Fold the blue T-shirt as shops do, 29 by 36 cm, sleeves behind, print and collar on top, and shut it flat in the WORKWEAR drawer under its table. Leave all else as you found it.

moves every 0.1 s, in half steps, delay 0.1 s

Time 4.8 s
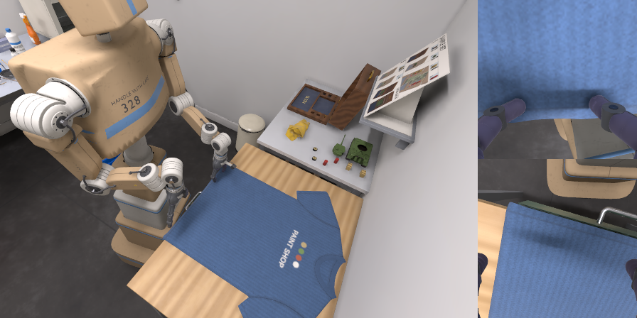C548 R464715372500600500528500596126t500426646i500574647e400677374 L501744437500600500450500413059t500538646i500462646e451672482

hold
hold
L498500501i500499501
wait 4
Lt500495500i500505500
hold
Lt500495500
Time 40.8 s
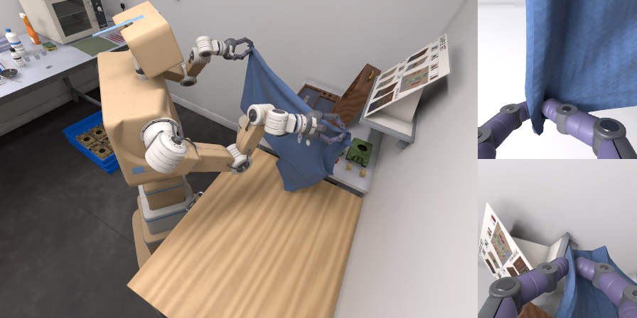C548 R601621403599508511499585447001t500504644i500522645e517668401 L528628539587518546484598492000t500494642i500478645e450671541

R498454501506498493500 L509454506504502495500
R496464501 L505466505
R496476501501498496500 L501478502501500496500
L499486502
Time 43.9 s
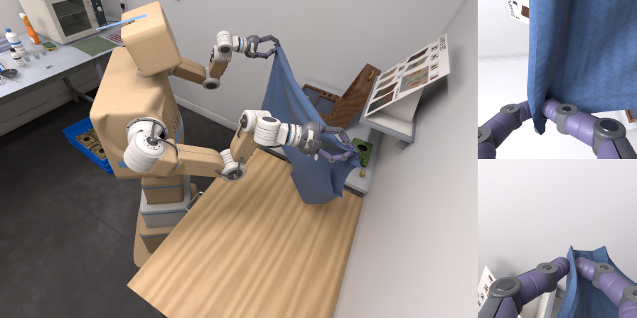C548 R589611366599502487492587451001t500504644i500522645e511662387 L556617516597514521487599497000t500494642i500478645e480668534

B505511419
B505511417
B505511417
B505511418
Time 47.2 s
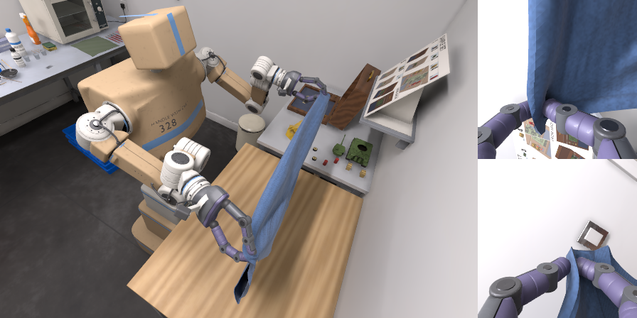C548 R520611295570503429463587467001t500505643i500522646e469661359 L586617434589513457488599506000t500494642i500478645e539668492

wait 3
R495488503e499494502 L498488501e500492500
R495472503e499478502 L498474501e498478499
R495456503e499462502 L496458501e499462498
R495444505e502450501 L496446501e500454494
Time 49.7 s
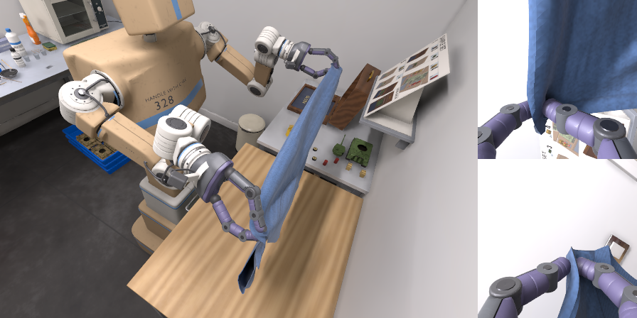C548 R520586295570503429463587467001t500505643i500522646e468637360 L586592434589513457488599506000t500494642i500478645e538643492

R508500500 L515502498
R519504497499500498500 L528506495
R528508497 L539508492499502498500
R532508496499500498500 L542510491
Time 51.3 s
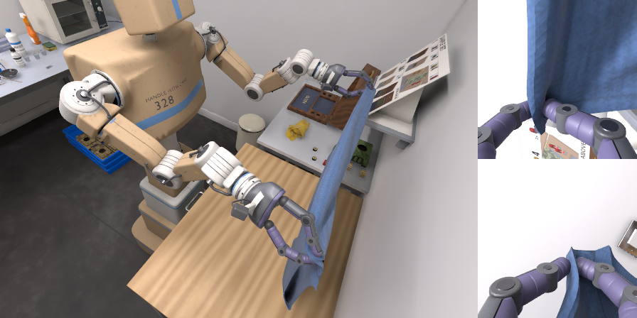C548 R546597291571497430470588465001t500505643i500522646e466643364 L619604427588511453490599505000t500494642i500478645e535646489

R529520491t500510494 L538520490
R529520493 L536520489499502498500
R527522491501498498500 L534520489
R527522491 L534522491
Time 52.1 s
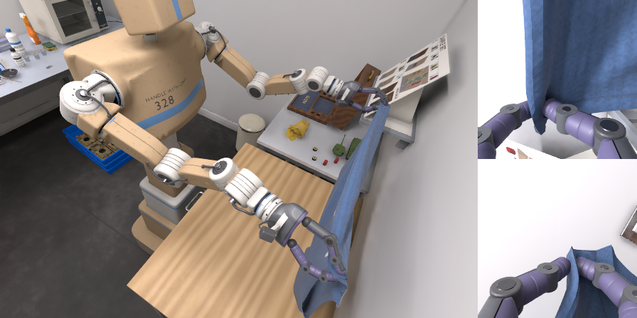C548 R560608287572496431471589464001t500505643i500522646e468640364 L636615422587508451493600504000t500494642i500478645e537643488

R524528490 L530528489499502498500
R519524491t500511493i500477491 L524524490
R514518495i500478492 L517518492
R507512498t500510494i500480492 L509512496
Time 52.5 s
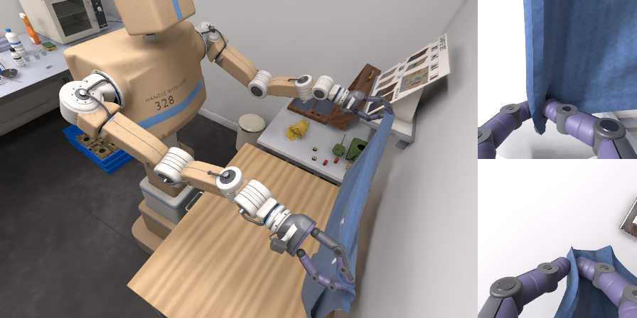C548 R566614285573495431472589463001t500505643i500522646e469638362 L643621420586507450494600503000t500494642i500478645e538640486

R502506499 L504506499
R498502499 L500500500
hold
hold
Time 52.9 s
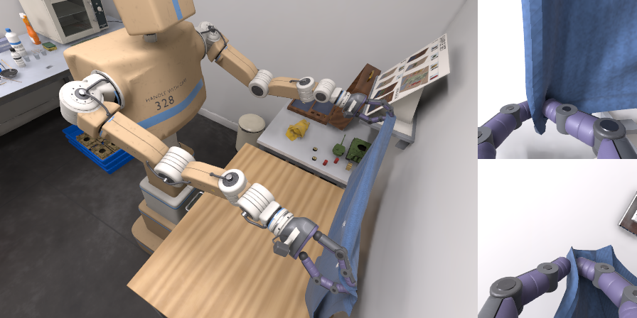C548 R567616285573495431472589463001t500505643i500522646e469636361 L644623419586507450494600503000t500494642i500478645e538638485

R494496500
hold
hold
L494494500
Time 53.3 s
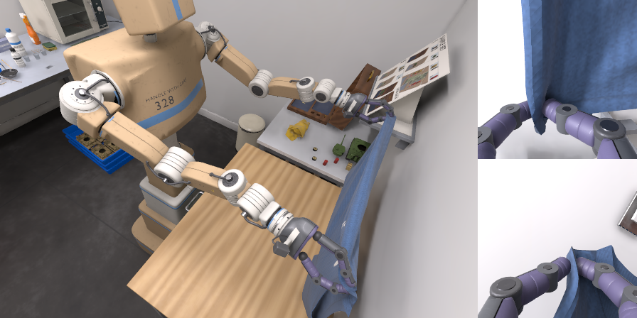C548 R567616284573495431472589463001t500505643i500522646e469637361 L644623419586507450494600503000t500494642i500478645e538638485

R494496498
L493494502
L493496502
hold
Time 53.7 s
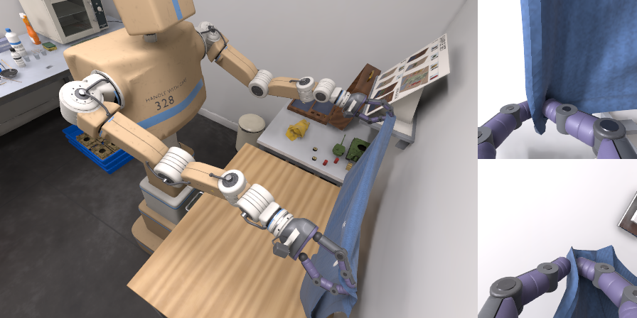C548 R567616284573495431472589463001t500505643i500522646e469636361 L644622419586507450494600503000t500494642i500478645e538639485

hold
hold
hold
hold
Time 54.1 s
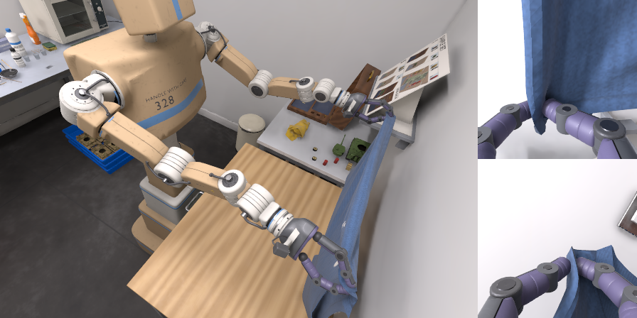C548 R567616284573495431472589463001t500505643i500522646e469636361 L644622419586507450494600503000t500494642i500478645e538639485

hold
hold
hold
hold
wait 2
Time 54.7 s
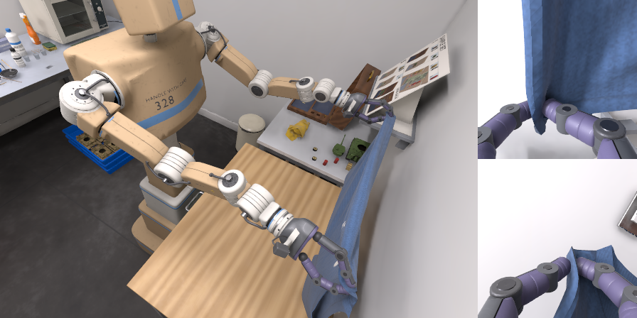C548 R567616284573495431472589463001t500505643i500522646e469636361 L644622419586507450494600503000t500494642i500478645e538639485

hold
R491506504502500501500 L493504504502500501500
R486514506503500503500 L486514506503500503500
R478526513503500505500 L476526512503500505500
R471532517502500507500 L470532519502500507500
R466538520504500507500e481540509 L465536522504500507500
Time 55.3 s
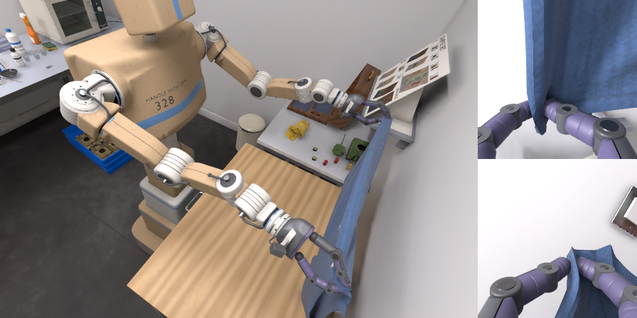C548 R565619285573498431470589465001t500505643i500522646e468640363 L642626420586510450492600505000t500494642i500478645e537642486

R464536517505500505500t500511493i500477491 L465536522505500505500
R464538517504500507500 L464538519504500507500
R466534520506500510500t500510494i500480492 L464534519506500510500
R463534521506500510500 L463532521506500510500
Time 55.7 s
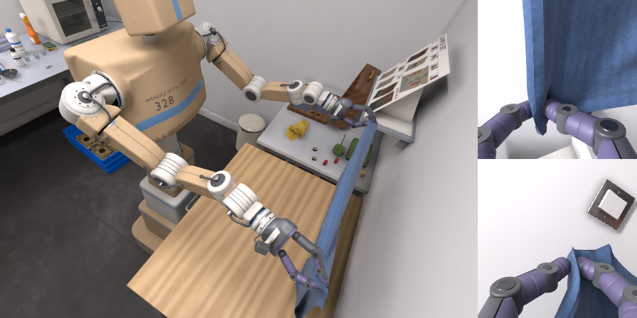C548 R558628289573504432465588468001t500505643i500522646e463649366 L635634424586516451486599508000t500494642i500478645e533650491

R463532521504500507500t500513492i500475490 L463530523506500508500
R463534521504500507500t500510494i500480492 L461532522506500508500
R463532521504500507500 L461532522504500507500
R461534521506500508500 L461532522504500507500
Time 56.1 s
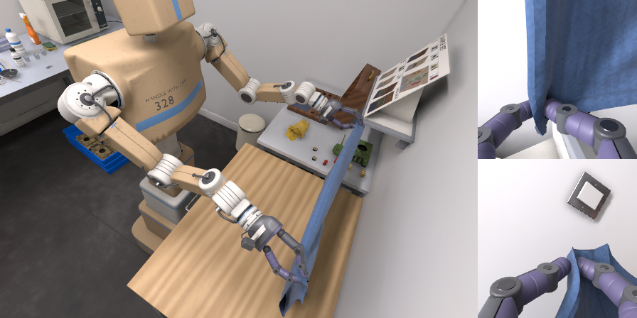C548 R551636293572510432460587470001t500505643i500522646e459656371 L627642428584523452480597512000t500494642i500478645e529656495

R461532521504500507500 L461532522504500507500
R462532519504500507500t500513492i500475490e470524502 L463530523504500507500
R464532519504500507500t500512492i500476490e465526492 L461530521504500507500
R464534519504500507500t500511493i500477491e467524499 L461532521504500507500
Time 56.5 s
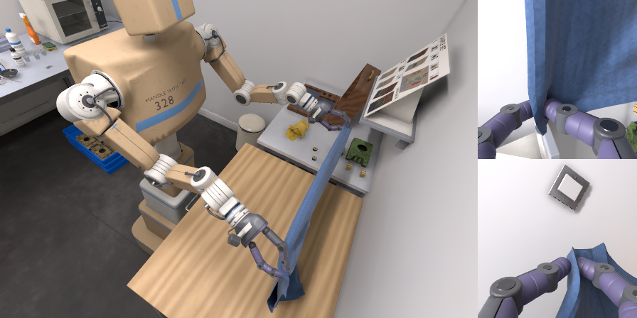C548 R544643298572517432455585473001t500505643i500522646e453662374 L620650433583529452475596514000t500494642i500478645e523662500

R464534519504500507500t500510494i500478492e474522512 L461532521505500505500
R461532521506500508500t500509494i500480492e475518514 L463532523506500508500
R463532521506500510500e472518503 L463532523506500510500
R463532521506500510500t500511493i500477491e469518493 L463532523506500510500
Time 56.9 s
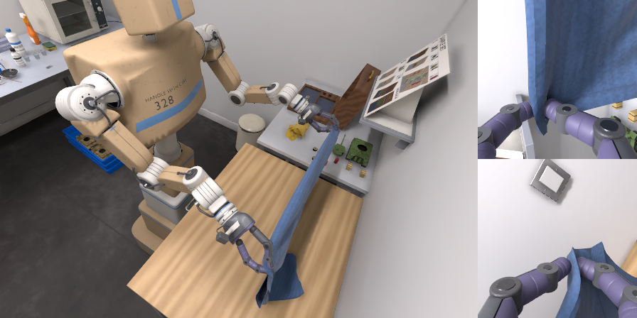C548 R536651302571523433450583476001t500505643i500522646e446667376 L612657437581535453470594518000t500494642i500478645e518666504

R464536519506500510500t500514491i500473488e469518498 L461532521506500510500
R462534519506500508500t500517489i500468486e475514508 L461530522506500510500
R463534521506500508500t500516489i500469486e478512513 L461532522506500510500
R463532521506502510500t500511494i500478492 L463532523506500508500
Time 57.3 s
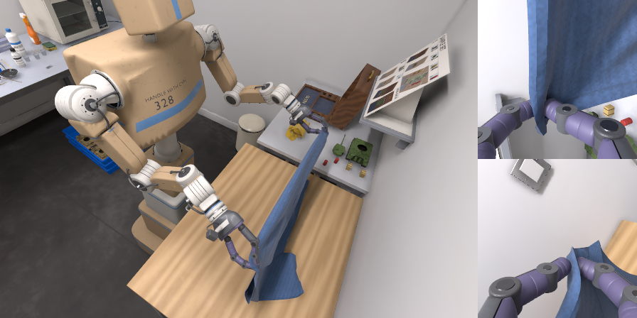C548 R529659306569530434445581479001t500505643i500522645e439671377 L604665442578542455463591521000t500494642i500478645e512670507

R463534521506500510500t500510495i500480493 L463532521506500508500
R466534520506500510500t500511493i500478491 L463532521506500510500
R464534519506500510500t500510494i500480492 L463532521506500510500
R463532521506500508500 L461532521506500510500
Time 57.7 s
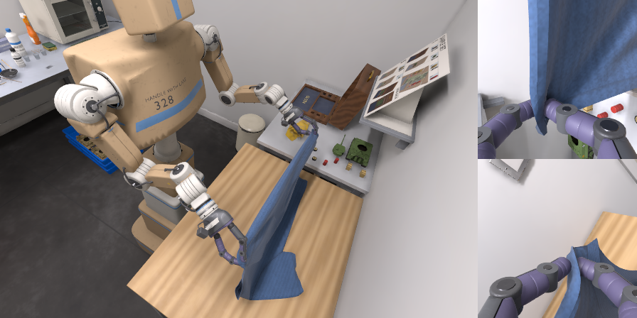C548 R522667310567537435439578482001t500505643i500522646e434674380 L597672446576549457457587524000t500494642i500478645e506673510

R463532521504500507500 L461530521506500508500
R464534519504500509500 L461532522506500508500
R464534519506500510500e476508510 L463534523506500510500
R463534521506500510500e476506510 L463532523506500510500
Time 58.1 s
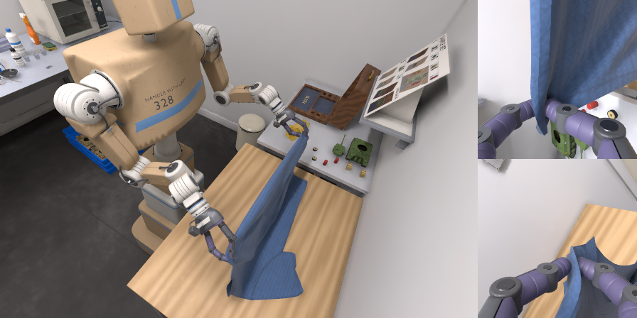C548 R514674314564543437435574485001t500505643i500522646e428676384 L589680450572555459452583528000t500494642i500478645e499675513

R463534521506500510500e478506513 L461532521506500510500
R464534519506500510500e479504515 L463530521506500510500
R466534520506500508500e477504516 L463532521506500510500
R466534520506500508500e475504516 L463532521506500508500
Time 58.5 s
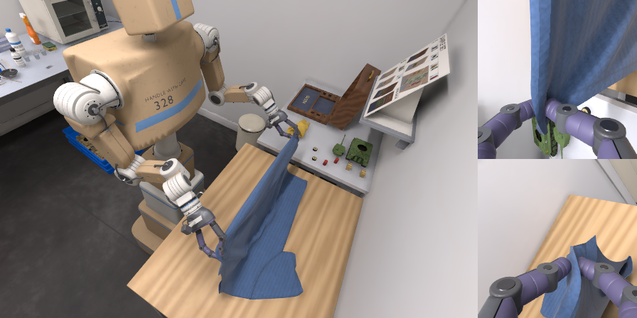C548 R507682318561550439430570488001t500505643i500522646e423677387 L581687455568562461446579531000t500495642i500478645e493677514

R463534521506500508500e475504516 L461534521504500507500
R463534521504500509500e475502516 L463532521504500507500
R463536521504500509500e475502516 L463532521506500510500
R464536519506500508500e473500515 L463532523506500510500
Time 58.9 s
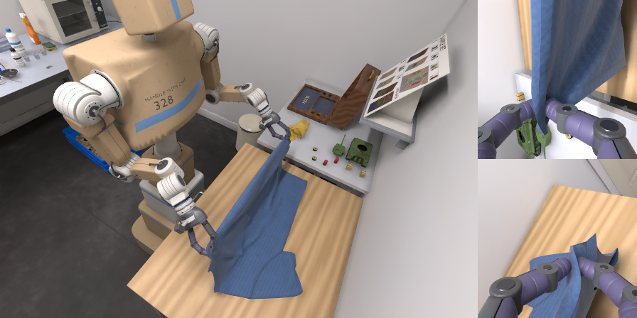C548 R500690323558556441426566490001t500505643i500522646e416678391 L574695459564567463442574533000t500495642i500478645e486678518

R464534519506500508500e473500515 L461534521506500510500
R461534521506500510500e473498515 L461534521506500508500
R461536521506500510500e473500515 L461534521506500508500
R464534519506500508500e474498513 L463532521506500510500
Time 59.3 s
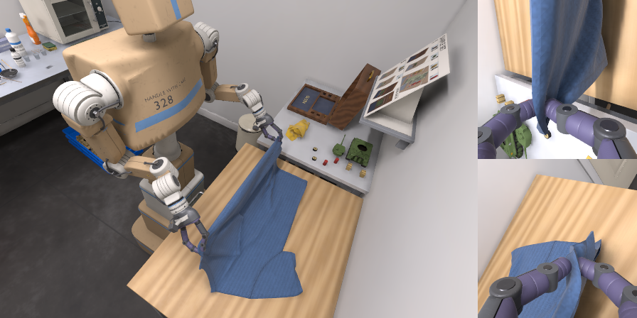C548 R492698327554562443421561492001t500505643i500522646e410678394 L566702464560572466437569536000t500495642i500478645e480677521

R464534519506500508500e474498513 L463532523506500510500
R464534519506500510500e476496512 L463532521506500510500
R463534521506500510500e476496512 L461532521506500510500
R463534521506500510500e476496512 L461532521506500510500
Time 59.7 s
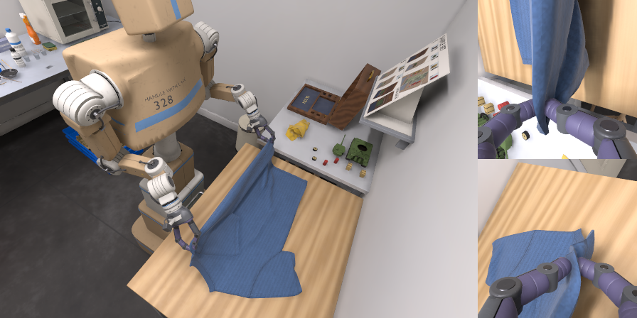C548 R485706331550567445418556495001t500505643i500522646e404678397 L558710468555577468433563538000t500495642i500478645e474677525

R463534521504500509500e474496512 L461532522506500508500
R463534521504500507500 L463532523506500508500
R463534523506500508500 L461532522504500507500
R463534521506500508500 L461532521504500507500
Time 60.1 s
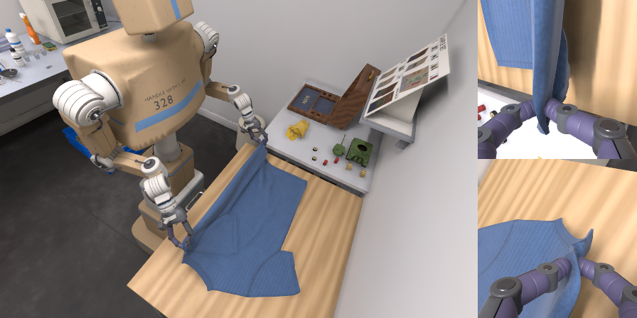C548 R478713335545572447414551496001t500505643i500522646e398677400 L551717473550582472429557541000t500495643i500478645e469675529

R463534521504500507500 L461532522504500507500
R461534521504500507500 L463530523504500507500
R461534521504500507500 L461530521504500507500
R461534521506500508500 L461530521506500508500
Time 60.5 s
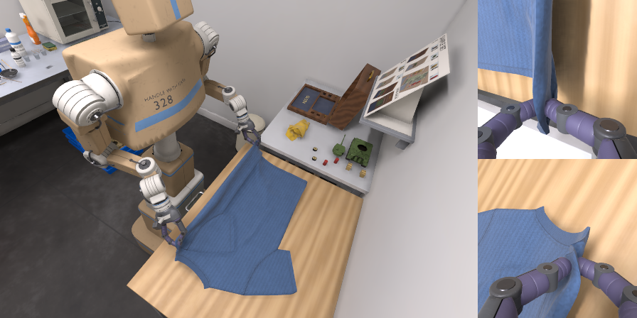C548 R470721340541576450411546498001t500505643i500522646e391675402 L543724477545585474426552542000t500495643i500479645e463673533

R463530521506500508500 L463530521506500508500
R468526518504500507500 L468526518504500507500
R475522514502500507500 L475520514502500507500
R483514510503500505500e488496497 L482512512503500505500
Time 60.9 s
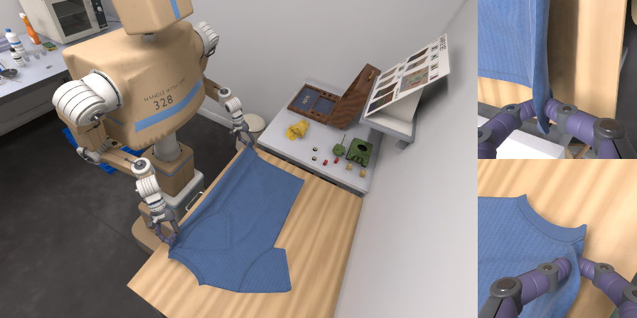C548 R462728344536580452409541500001t500505643i500522646e386673404 L535731481540589477423546544000t500495643i500479645e459671535

R488510507 L488508507503500503500
R493504502
L496500501
hold
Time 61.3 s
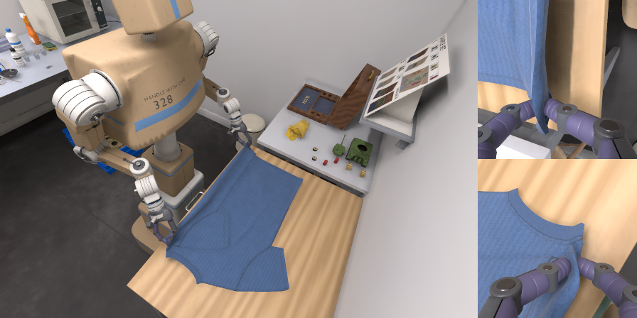C548 R460731346535581453408539500001t500505643i500522646e384673404 L533733483538590478422544545000t500495643i500479645e458670536

hold
hold
hold
R500498500 L501498498
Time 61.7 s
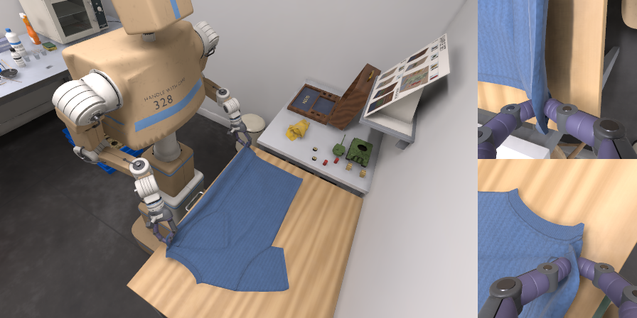C548 R460730346535581453408539500001t500505643i500522646e384673404 L532733483538590478422544545000t500495643i500479645e457670536

R502500499 L502498499
R502500499
hold
hold
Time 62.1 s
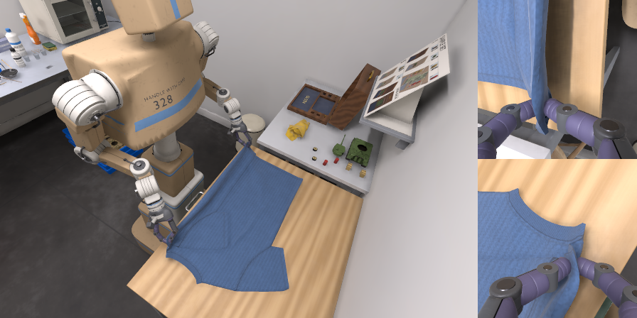C548 R460731345535581453408539500001t500505643i500522646e385673404 L533733483538590478422544545000t500495643i500479645e458670536

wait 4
R496502501 L496502501
R493506504 L493506504
R486512506 L488512507498500499500
R481516509 L483516508
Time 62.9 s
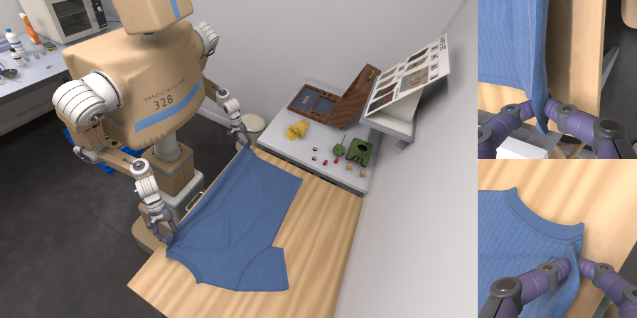C548 R460732346535581453408539500001t500505643i500522646e384673404 L532735483538590478422544545000t500495643i500479645e457670536

R478516511499500498500 L480516511
R480516511 L478516511501500498500
R480518511 L480516511
R480518511 L480516511499500498500
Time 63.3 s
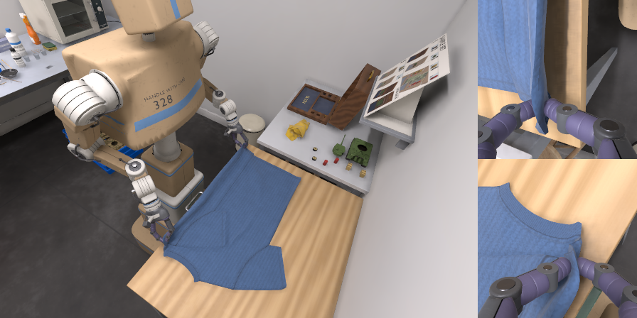C548 R456736348535581453408540500001t500505643i500522646e380671405 L528739485539589478422545544000t500495643i500479645e454668538

R478516511499500498500 L478518511499500498500
R478514513 L480516511
R480512511 L482512512
R485510508 L485508508499500498500
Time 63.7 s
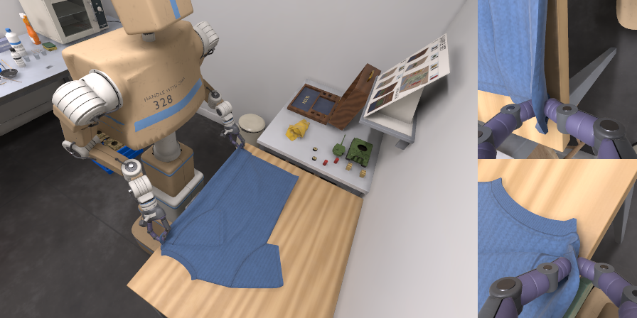C548 R451739351536580452409541500001t500505643i500522646e376669406 L524742488540589477423546544000t500495643i500479645e451666539

R491506504501500498500 L490506506
R493504502 L493504502
hold
hold
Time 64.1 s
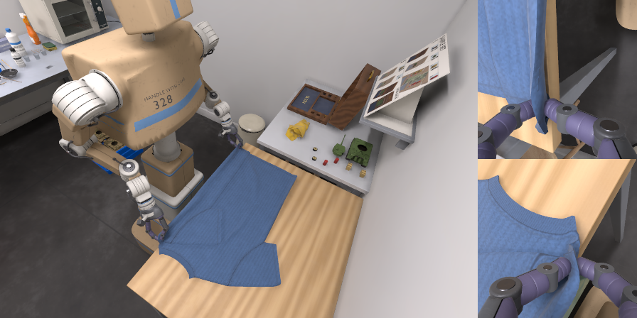C548 R449741352537580452409542500001t500505643i500522646e374667406 L522744489541588476424547544000t500495643i500479645e449665540

L500498500
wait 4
Rt500503497i500483494 Lt500483487i500537481
Rt500486502i500493498 Lt500505498i500519493
Rt500473503i500503500 Lt500526503i500499501
Rt500471502i500508501 Lt500531504i500491502
Rt500478501i500510502 Lt500530503i500486503
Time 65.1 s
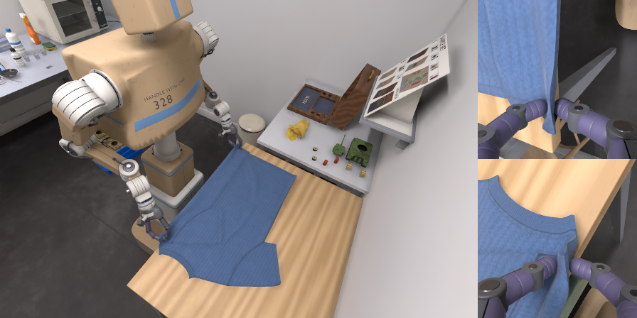C548 R449741352537580452409542500018t500486646i500520645e374667406 L522744489541588476424547544011t500511644i500483644e448664540

Rt500490500 Lt500514501i500491502
Lt500503500i500497500
hold
hold
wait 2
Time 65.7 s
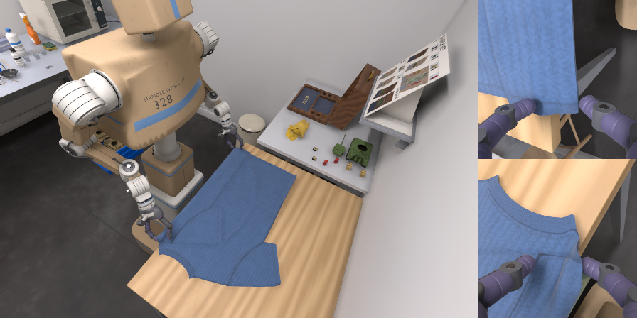C548 R449741352537580452409542500040t500471646i500528647e374667406 L522744489541588476424547544041t500529646i500472647e448664540

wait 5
Le506500508
Le528496528
Le549490547
Le562486552
Le568486548
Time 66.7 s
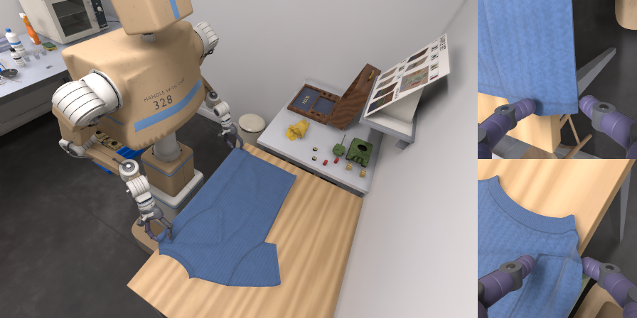C548 R449741352537580452409542500040t500471646i500528647e374667406 L522744489541588476424547544041t500529646i500472647e454664545

L501498498e570486540
Rt500498500i500503500 L501496498t500502500i500498500e570484534
R496486501 L495486503e546482527
R491470504i500502500 L490470506i500498500e518480526
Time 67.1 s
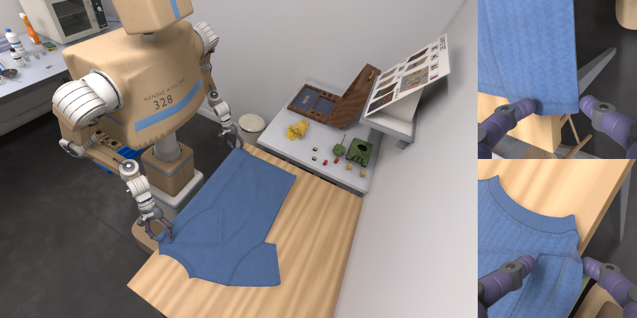C548 R449741352537580452409542500041t500471646i500528647e374667406 L522744489541588477424547544041t500529646i500472647e467661554

R488450505498498499500 L488450505498498501500
R493436502498496501500 L493432502496494501500
R503440497495492503500 L501438498491486502500
R513454491493488504500e504500501 L508456492485476502500
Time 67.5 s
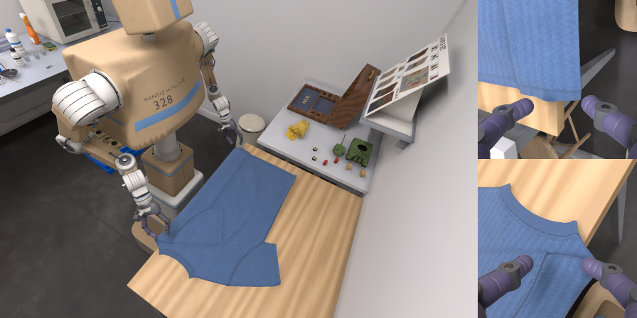C548 R448731353537580452409542498044t500469646i500530647e371665409 L521734490541588476422548542045t500531646i500470647e469655560

R523462485490484506500e512510493 L518462488481470503500
R532462480490484506500e524516494 L523462484481470503500
R540460474490484506500 L532460480481470503500
R548458469490484506500 L537458477481470503500
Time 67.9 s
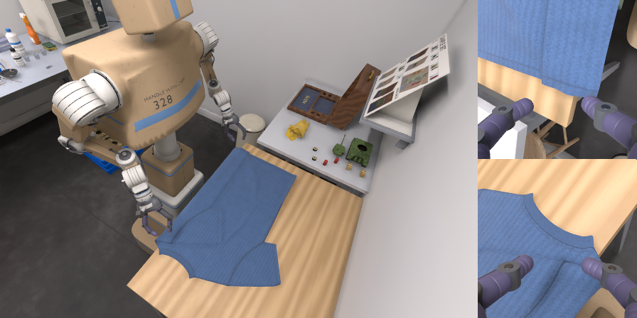C548 R452723350540578451408538487044t500469646i500530647e373666409 L523726488544586473416550520045t500531646i500470647e469654561

R551458466492484506500 L540458476480470505500
R553458467492484506500 L543458472480470505500
R555458465490482506500 L548456469481468503500
R555460465490482506500e577526477 L546458469479470502500
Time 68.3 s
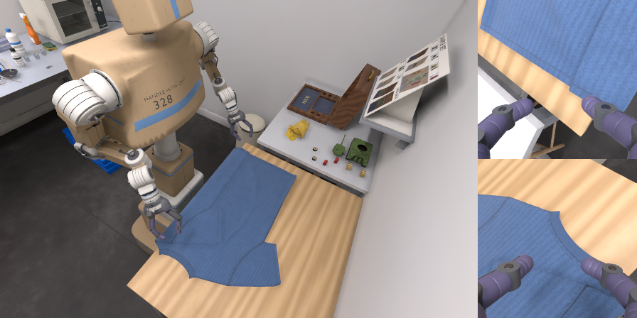C548 R463714344542577451409533473044t500469646i500530647e386672408 L532717483548583471413548494045t500531646i500470647e474656559

R548464468490482506500e567524460 L542462468479470502500
R541470472490484506500e555518459 L538468469481470503500
R536476473490484506500 L533470463480468505500e524528467
R536476473490484506500 L532472457478468504500e522532458
